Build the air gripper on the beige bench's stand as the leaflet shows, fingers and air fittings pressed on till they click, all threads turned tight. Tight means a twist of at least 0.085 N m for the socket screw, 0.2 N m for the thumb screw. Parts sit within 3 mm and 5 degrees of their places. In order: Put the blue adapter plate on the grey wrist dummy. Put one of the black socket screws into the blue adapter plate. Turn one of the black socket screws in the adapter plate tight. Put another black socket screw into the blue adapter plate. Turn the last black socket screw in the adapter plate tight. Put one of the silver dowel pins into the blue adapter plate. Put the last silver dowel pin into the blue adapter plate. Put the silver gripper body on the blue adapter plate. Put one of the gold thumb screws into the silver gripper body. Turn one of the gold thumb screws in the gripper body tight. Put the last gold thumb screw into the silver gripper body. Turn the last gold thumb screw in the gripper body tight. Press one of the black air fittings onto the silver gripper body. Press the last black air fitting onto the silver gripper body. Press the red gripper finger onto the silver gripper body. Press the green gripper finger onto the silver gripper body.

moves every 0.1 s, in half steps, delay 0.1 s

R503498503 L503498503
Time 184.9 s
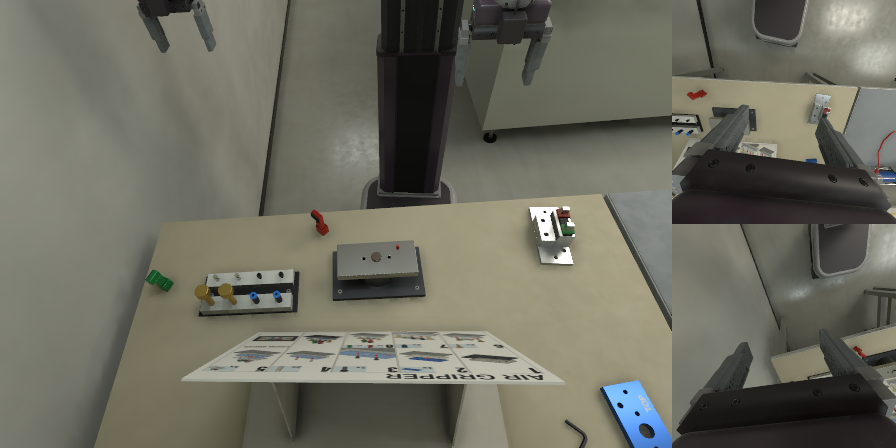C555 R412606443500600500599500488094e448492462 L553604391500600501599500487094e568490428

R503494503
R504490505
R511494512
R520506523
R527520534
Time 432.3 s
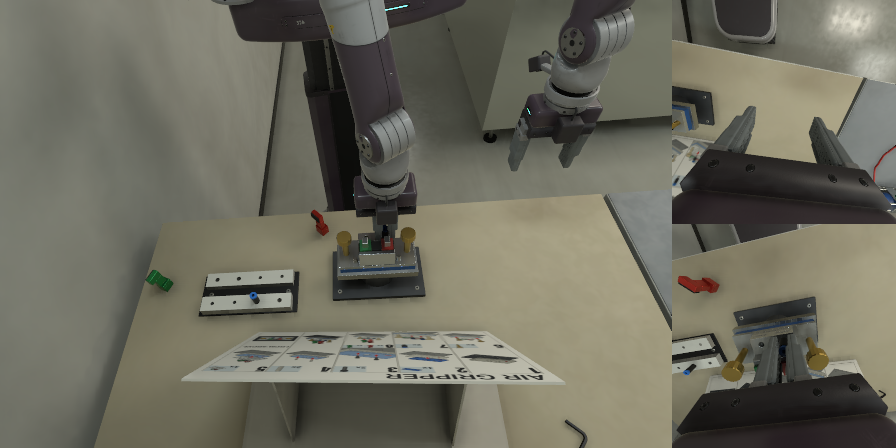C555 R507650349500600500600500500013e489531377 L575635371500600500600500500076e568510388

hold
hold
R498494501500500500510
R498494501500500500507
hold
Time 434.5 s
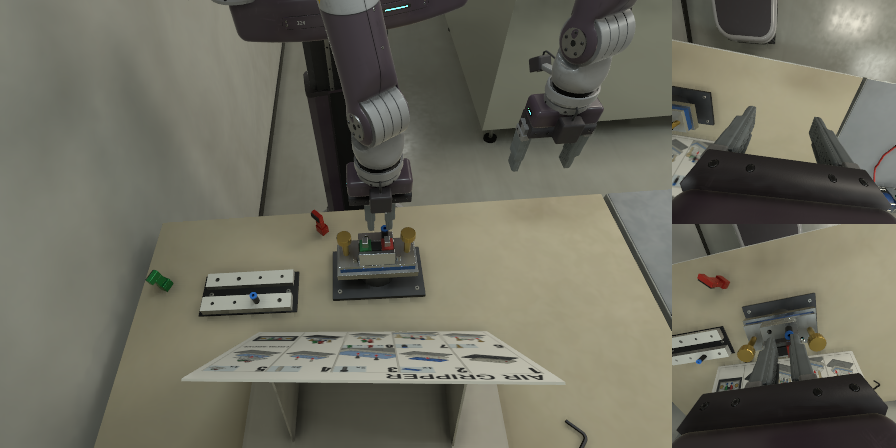C555 R503640348500600499600500501020e485522379 L575635371500600500600500500076e568510388

R401482472
R396496472501500502500
R396508472
R401524472
R407540475
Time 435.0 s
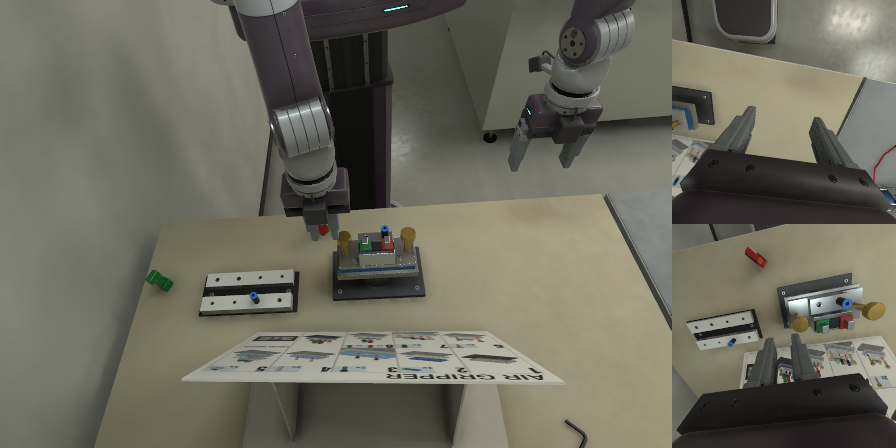C555 R479637341500600500600500501023e469518374 L575635371500600500600500500076e568510388

R409556476
R412564476500500500503
R414566477
R418564479
R429560483
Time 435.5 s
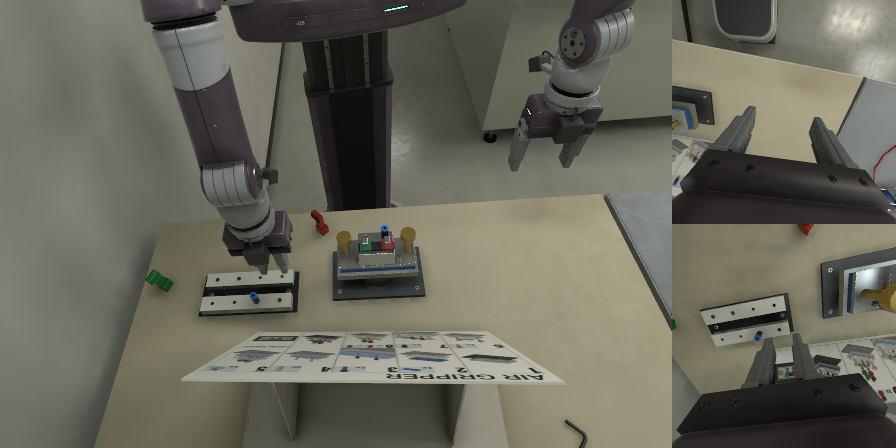C555 R455651334501600501600499501026e453532366 L575635371500600500600500500076e568510388

R444552488
R467536492
R483522496
R494510500
hold
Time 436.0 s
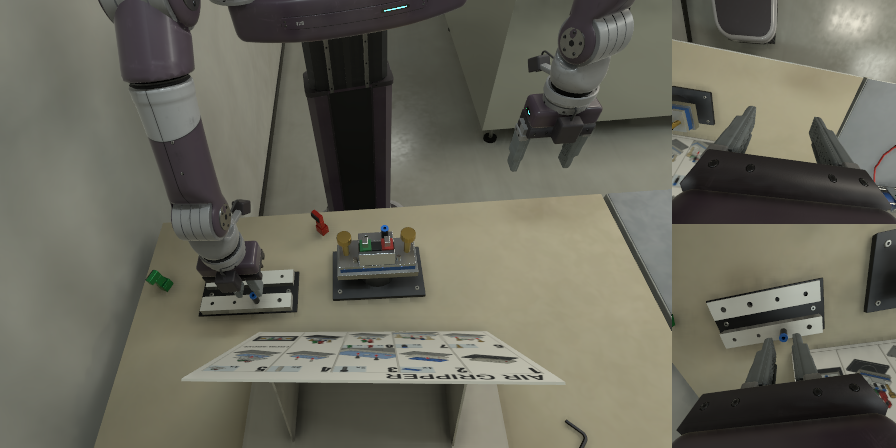C555 R443663330501600501600499501026e445544363 L575635371500600500600500500076e568510388

hold
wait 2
R501498502
hold
R501498502
hold
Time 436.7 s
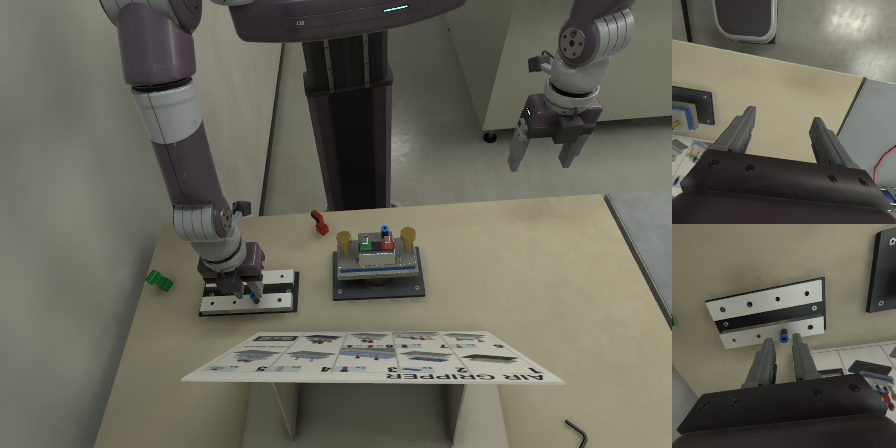C555 R443663330500600500600500501026e445545363 L575635371500600500600500500076e568510388

hold
R500502503500500500497
R500506503
R498512501
R498518501
R500522503
